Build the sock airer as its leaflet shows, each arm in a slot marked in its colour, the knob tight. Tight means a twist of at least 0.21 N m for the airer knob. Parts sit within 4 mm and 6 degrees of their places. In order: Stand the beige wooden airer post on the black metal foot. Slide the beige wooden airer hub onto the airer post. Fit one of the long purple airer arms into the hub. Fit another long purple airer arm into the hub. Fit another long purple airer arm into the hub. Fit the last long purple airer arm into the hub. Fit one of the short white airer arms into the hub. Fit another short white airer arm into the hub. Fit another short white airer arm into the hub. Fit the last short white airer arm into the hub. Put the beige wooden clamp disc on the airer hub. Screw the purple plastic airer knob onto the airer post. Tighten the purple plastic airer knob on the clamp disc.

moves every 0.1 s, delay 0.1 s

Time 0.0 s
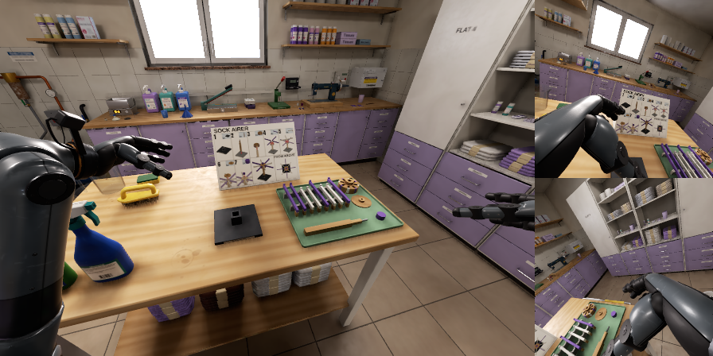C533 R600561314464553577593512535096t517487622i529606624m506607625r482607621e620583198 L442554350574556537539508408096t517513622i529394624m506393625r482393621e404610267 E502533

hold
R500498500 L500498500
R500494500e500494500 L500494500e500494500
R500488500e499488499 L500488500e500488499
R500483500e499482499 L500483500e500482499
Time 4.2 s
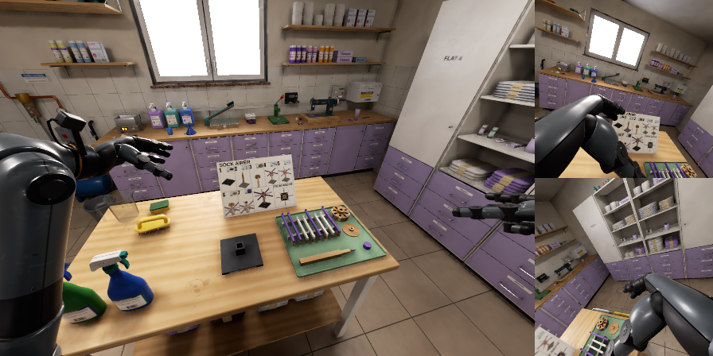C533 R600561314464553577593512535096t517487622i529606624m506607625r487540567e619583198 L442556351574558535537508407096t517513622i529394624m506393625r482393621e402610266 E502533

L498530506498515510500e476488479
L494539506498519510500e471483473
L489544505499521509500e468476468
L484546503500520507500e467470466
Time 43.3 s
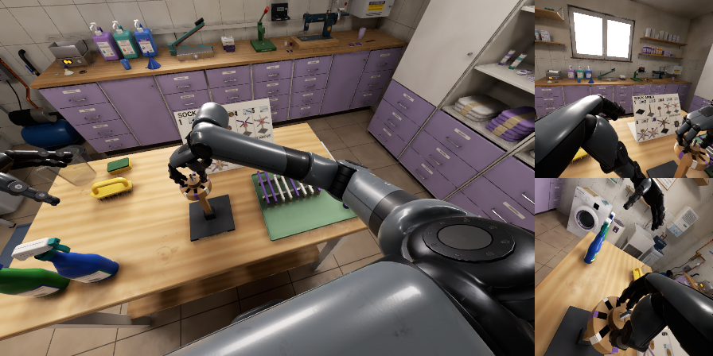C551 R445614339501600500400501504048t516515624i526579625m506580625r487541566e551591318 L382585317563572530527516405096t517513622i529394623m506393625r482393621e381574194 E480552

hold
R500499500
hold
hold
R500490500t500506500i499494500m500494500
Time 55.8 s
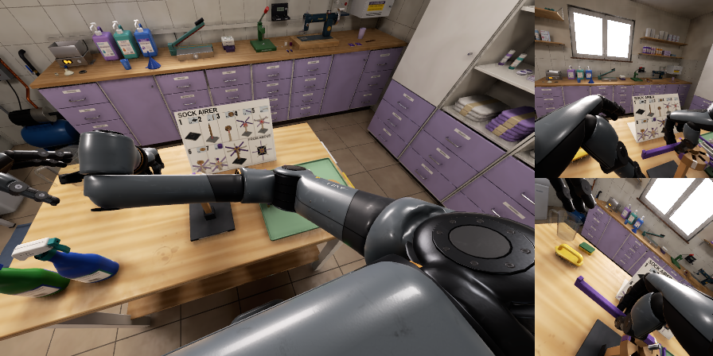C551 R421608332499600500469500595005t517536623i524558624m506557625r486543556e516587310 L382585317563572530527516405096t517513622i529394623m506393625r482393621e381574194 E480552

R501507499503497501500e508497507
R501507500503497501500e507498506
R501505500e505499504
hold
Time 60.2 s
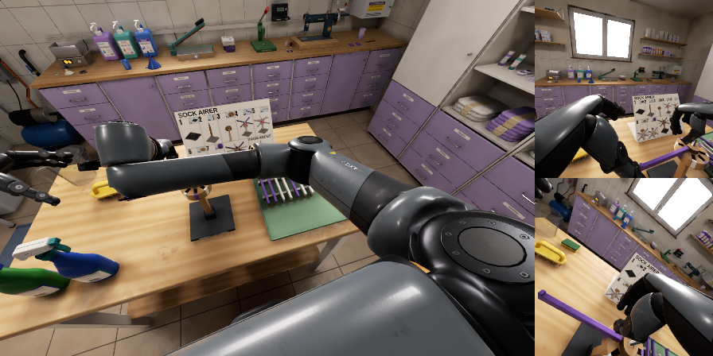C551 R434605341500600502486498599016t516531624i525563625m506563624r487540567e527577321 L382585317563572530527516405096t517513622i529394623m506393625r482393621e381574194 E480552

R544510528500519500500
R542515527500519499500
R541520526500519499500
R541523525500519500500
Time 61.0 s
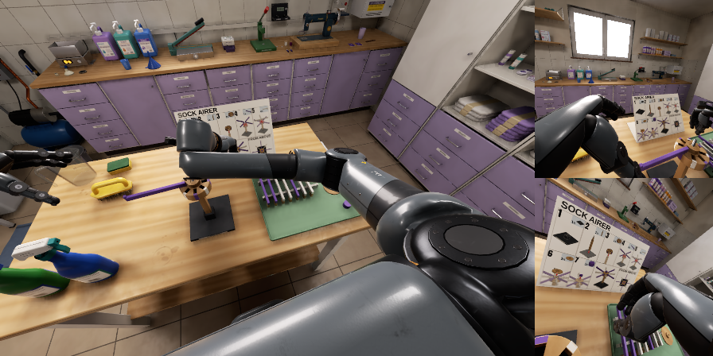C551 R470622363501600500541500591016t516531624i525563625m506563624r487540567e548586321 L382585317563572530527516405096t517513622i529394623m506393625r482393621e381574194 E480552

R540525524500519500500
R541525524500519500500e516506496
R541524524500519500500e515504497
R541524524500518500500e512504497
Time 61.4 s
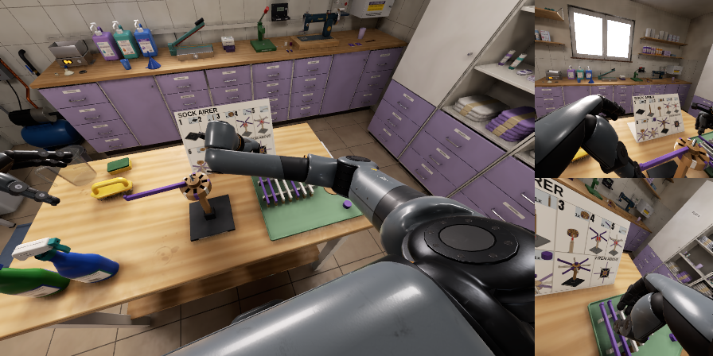C551 R488632374500600500565500576016t516531624i525563625m506563624r487540567e555590319 L382585317563572530527516405096t517513622i529394623m506393625r482393621e381574194 E480552

R541525524500518500500
R540525524500518500500
R540524525500519500500
R541524525500519499500
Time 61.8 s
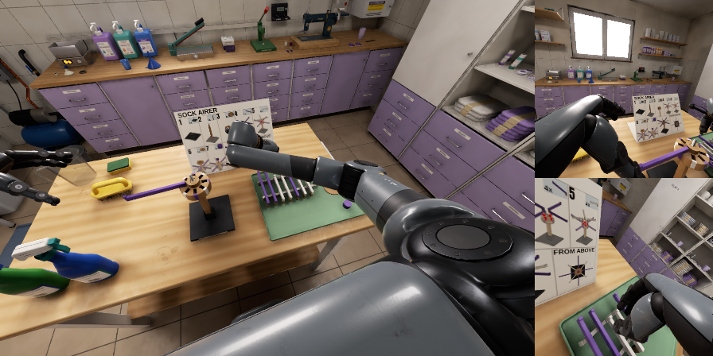C551 R508644385500600499585500552016t516531624i525563625m506563624r487540567e558592317 L382585317563572530527516405096t517513622i529394623m506393625r482393621e381574194 E480552

R540524524500518500500
R538524522500517500500e496498502
R532522519500515500500
R523521514500511500500
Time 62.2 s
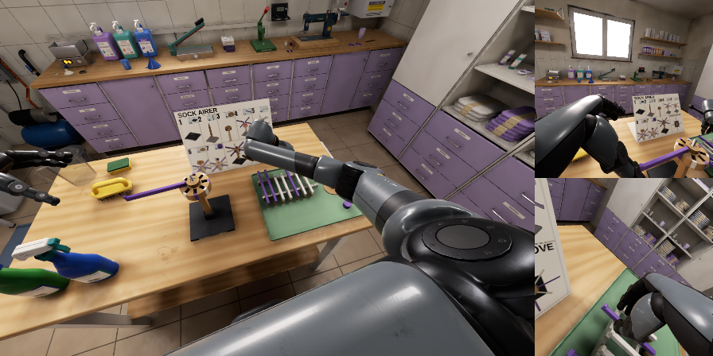C551 R522653394500600499595500533016t516531624i525563625m506563624r487540567e556592317 L382585317563572530527516405096t517513622i529394623m506393625r482393621e381574194 E480552

R513520508500506500500
R506518503
R502513500501501500500
hold
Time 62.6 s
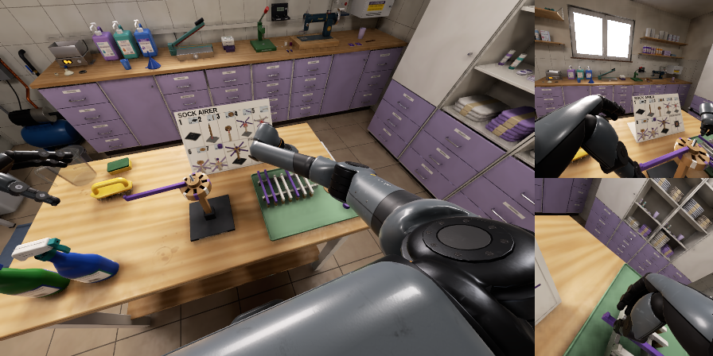C551 R526661396500600499596500527016t516531624i525563625m506563624r487540567e552593317 L382585317563572530527516405096t517513622i529394623m506393625r482393621e381574194 E480552

hold
R500500500
hold
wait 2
R501505499
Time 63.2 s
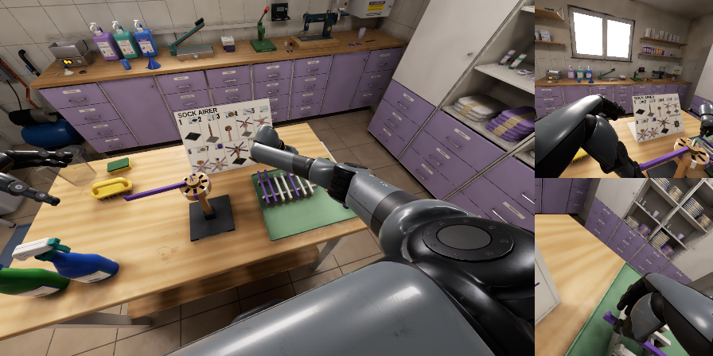C551 R526661396500600499596500527016t516531624i525563625m506563624r487540567e552593317 L382585317563572530527516405096t517513622i529394623m506393625r482393621e381574194 E480552

R502510499501500500500
R502513499
R501513500
R501512500
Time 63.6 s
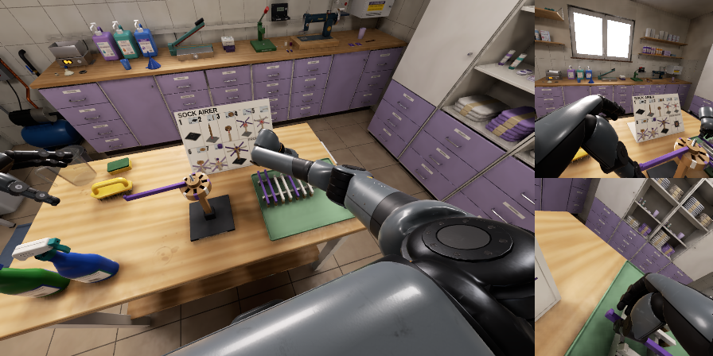C551 R526666395500600500596500527016t516531624i525563625m506563624r487540567e550594316 L382585317563572530527516405096t517513622i529394623m506393625r482393621e381574194 E480552

R500509500
R500505500
hold
hold
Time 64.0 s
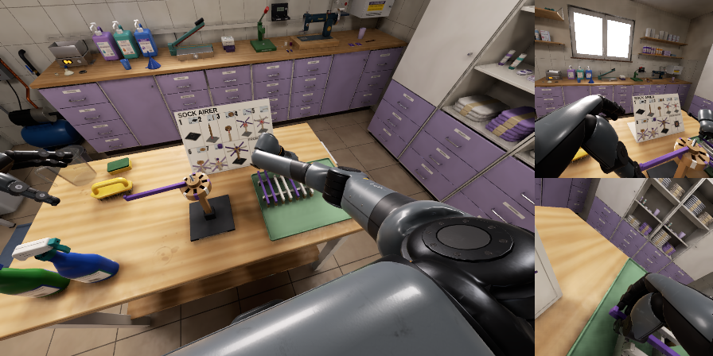C551 R526669396500600500596500527016t516531624i525563625m506563624r487540567e549595315 L382585317563572530527516405096t517513622i529394623m506393625r482393621e381574194 E480552

R500500500t500504500i500497500m500498500
Rt500506500i500495500m500496500
hold
Rt500506500i500495500m500496500
Rt501500500i500499500m500496501
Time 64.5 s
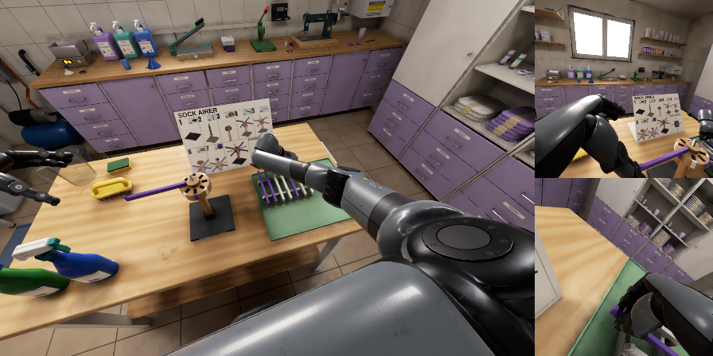C551 R526669396500600500596500527008t516535624i525559625m506559624r487540567e549595315 L382585317563572530527516405096t517513622i529394623m506393625r482393621e381574194 E480552

Rm500498500
Rt501508497i500496498r500500499
Rt501516495i499493498m500497497r500500497
Rt502520493i499492497m500494496
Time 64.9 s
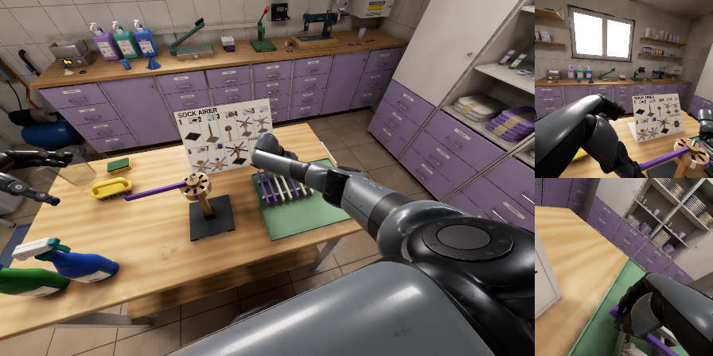C551 R526669396500600500596500527006t516536624i524558625m506558625r487540566e549595315 L382585317563572530527516405096t517513622i529394623m506393625r482393621e381574194 E480552

Rt502518494r500500497
Ri499491497r500500497
Rt502516494r500500497
Rr500500497
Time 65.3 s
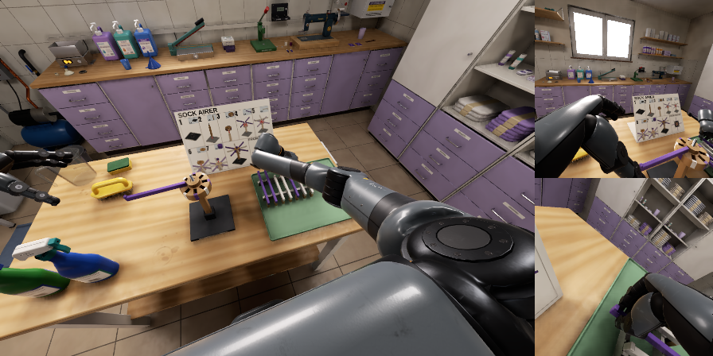C551 R526669396500600500596500527005t516537624i524558625m506558624r487540562e549595315 L382585317563572530527516405096t517513622i529394623m506393625r482393621e381574194 E480552

hold
R501498500r500500497
R501489500
R500479499
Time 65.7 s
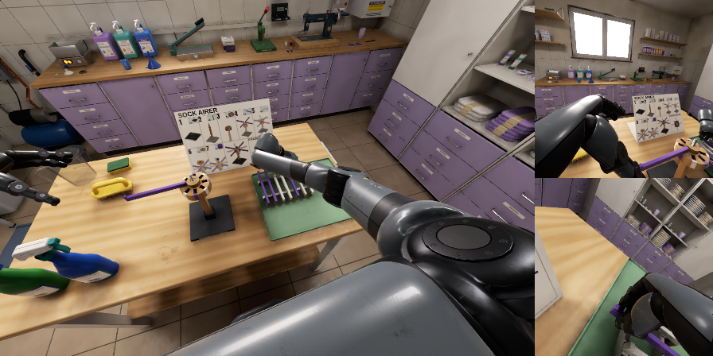C551 R526667395500600500596500527005t516537623i524558625m506558624r487540559e550594315 L382585317563572530527516405096t517513622i529394623m506393625r482393621e381574194 E480552

R498468497500497500500t502516495r500501499e521493504
R495462493500493500500
R492468487500488500500
R488479482499484500500m500493497r500501499
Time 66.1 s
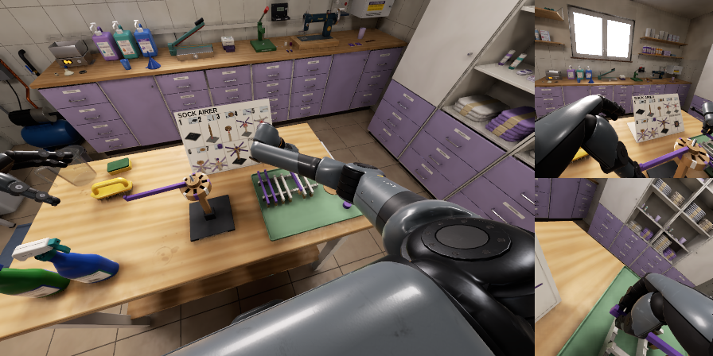C551 R524654392500600501593500536005t516537624i524558625m506559624r487541558e561593316 L382585317563572530527516405096t517513622i529394623m506393625r482393621e381574194 E480552

R486485480499481500500
R486486480499480500500
R486487479500481500500r500501499
R486487479500481500500e519496497
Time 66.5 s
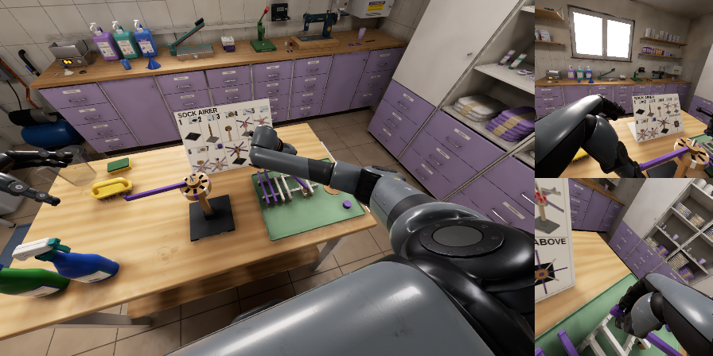C551 R518647384500600500579500561005t516537624i524558625m506559624r487542557e570593313 L382585317563572530527516405096t517513622i529394623m506393625r482393621e381574194 E480552

R486487479499481500500e518494498
R486486480499481500500e516494498
R486486480500481500500e515494498
R486486479500481500500
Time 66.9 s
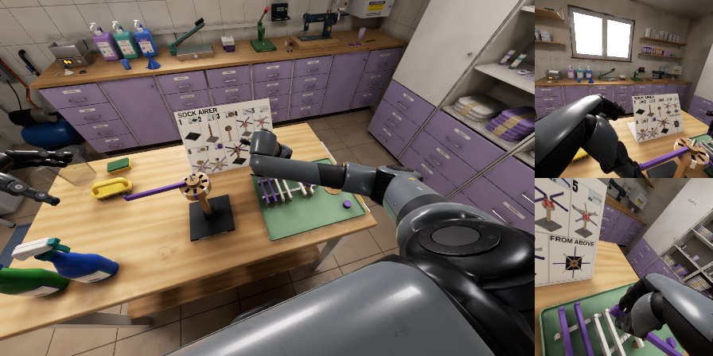C551 R512641375500600500559500581005t516537624i524558625m506559624r486543556e578590312 L382585317563572530527516405096t517513622i529394623m506393625r482393621e381574194 E480552

R486486479499481500500
R486486480499481500500
R486486480500481500500
R486486479500481500500
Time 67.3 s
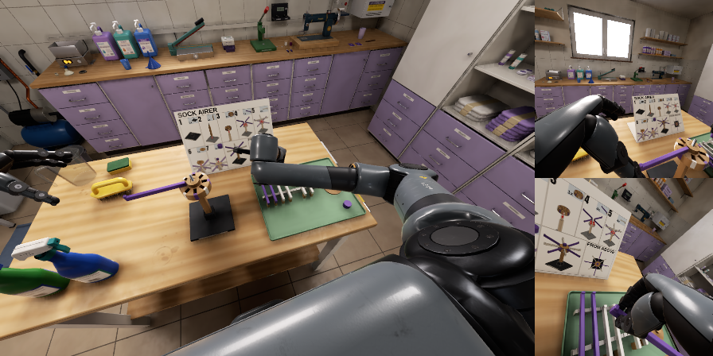C551 R506635366501600500534500594005t516537624i524558625m506559624r486543556e583587311 L382585317563572530527516405096t517513622i529394623m506393625r482393621e381574194 E480552

R486486479499481500500
R486486479499481500500e509490500
R486486480500481500500e509489501
R485486480500480501500
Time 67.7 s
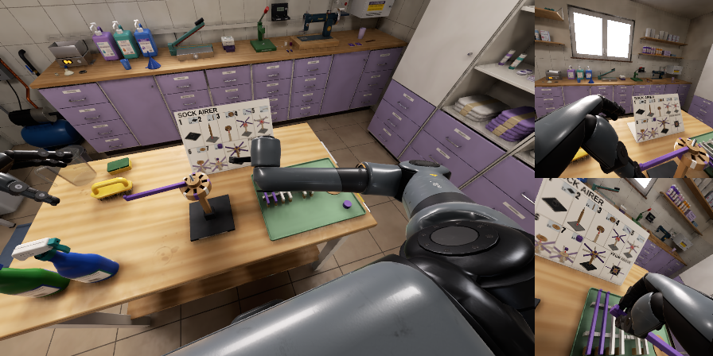C551 R500630357501600500506500600005t516537624i524558625m506559624r486543556e587584311 L382585317563572530527516405096t517513622i529394623m506393625r482393621e381574194 E480552

R485486480499480501500
R486486480499481500500
R486486479500481500500
R486486479500481500500
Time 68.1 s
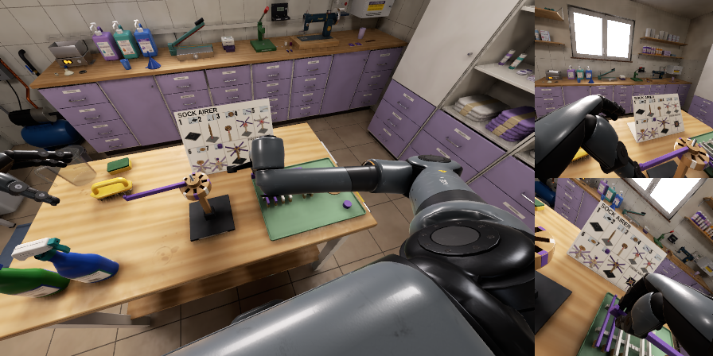C551 R493623348501600499476501597005t516537624i524558625m506559624r486543556e589581311 L382585317563572530527516405096t517513622i529394623m506393625r482393621e381574194 E480552

R486486480500481500500
R486486480499481500500
R486486479499481500500e501489504
R486486479500481500500
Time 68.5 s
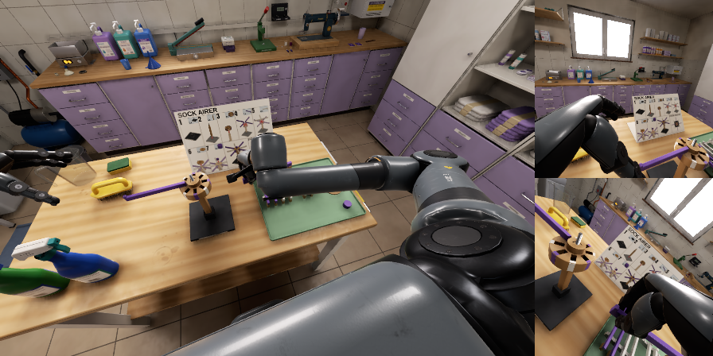C551 R487618339501600499450501587005t516537624i524558625m506559624r486543556e590577313 L382585317563572530527516405096t517513622i529394623m506393625r482393621e381574194 E480552

R486486479500481500500
R486486479499481500500
R486486480499481500500
R486486480500481501500
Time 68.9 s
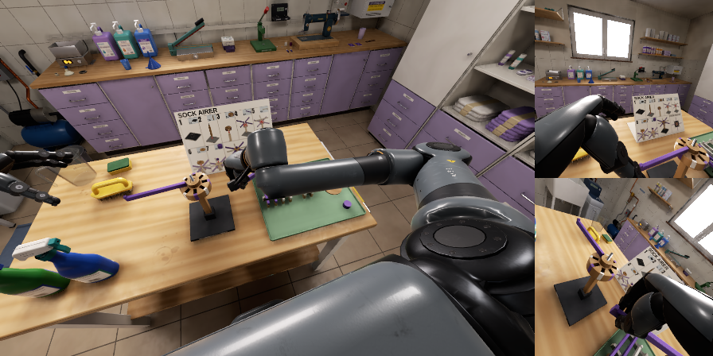C551 R481612331502600499428502569005t516537624i524558625m506559624r486543556e588574315 L382585317563572530527516405096t517513622i529394623m506393625r482393621e381574194 E480552

R486486479500481501500
R486486479500481500500
R485487479499481500500
R485489479499480500500
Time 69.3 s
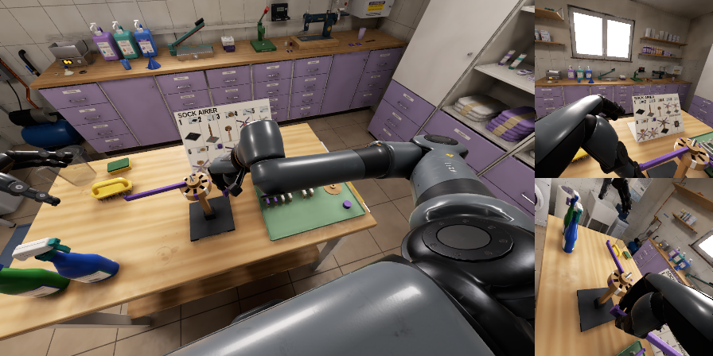C551 R474606321502600499409502542005t516537624i524558625m506559624r486543556e585572318 L382585317563572530527516405096t517513622i529394623m506393625r482393621e381574194 E480552

R485491479500480500500
R485492478500481500500
R485494478500481500500
R485495477499481500500
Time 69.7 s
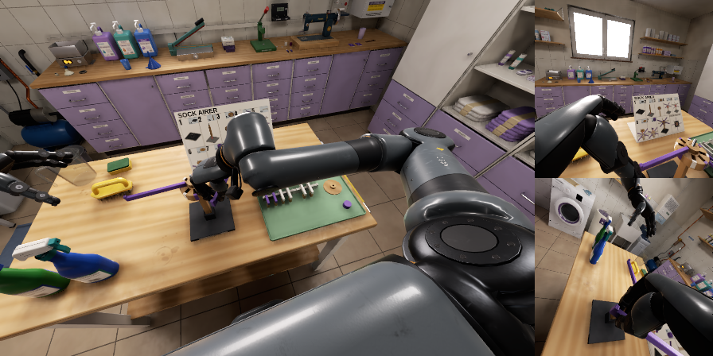C551 R468603312502600500402502518005t516537624i524558625m506559624r486543556e579571321 L382585317563572530527516405096t517513622i529394623m506393625r482393621e381574194 E480552

R485497477499481500500
R484498477500481501500
R484499477500481501500
R485501478500482500500
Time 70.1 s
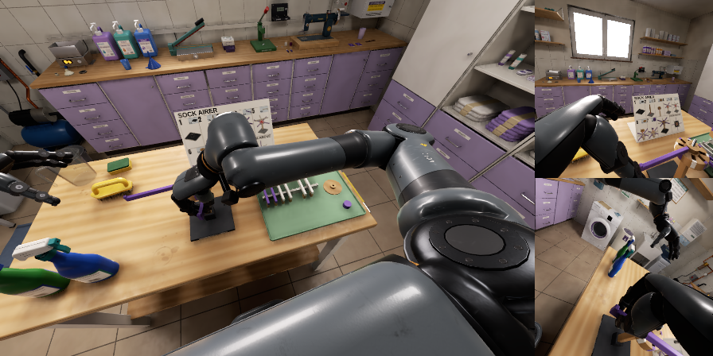C551 R461602302502600500401502489005t516537624i524558625m506559624r486543556e571571324 L382585317563572530527516405096t517513622i529394623m506393625r482393621e381574194 E480552

R487505481500485500500
R491509486499489500500
R495513492500494500500
R499515497500498500500
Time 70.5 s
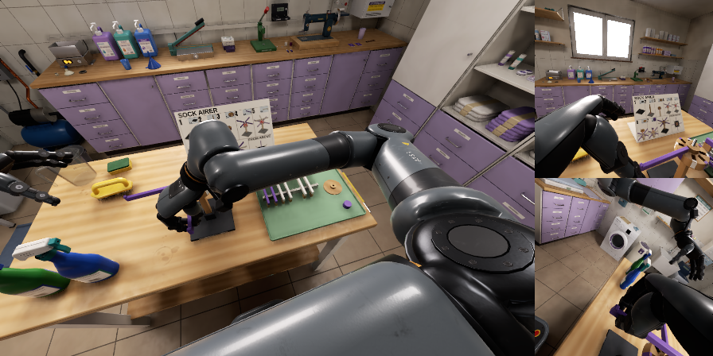C551 R457606296502600500404502472005t516537624i524558625m506559624r486543556e565573325 L382585317563572530527516405096t517513622i529394623m506393625r482393621e382574194 E480552

R500510499
hold
Rt503515495i499490496m500492496
hold
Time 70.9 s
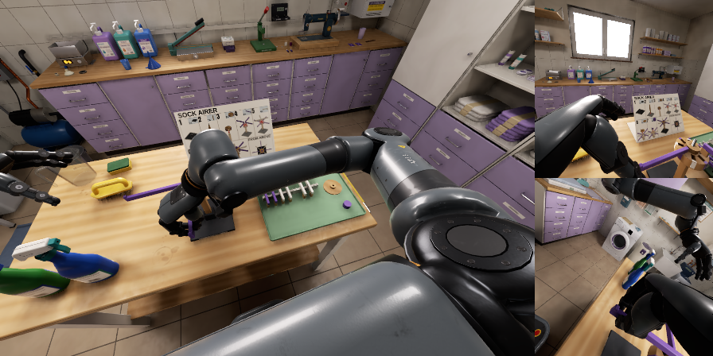C551 R457608296502600500404502472005t516537624i524558625m506559624r486543556e564574325 L382585317563572530527516405096t517513622i529394623m506393625r482393621e381574194 E480552

hold
R502503501500500502500
R503507502499500504500
R503509501
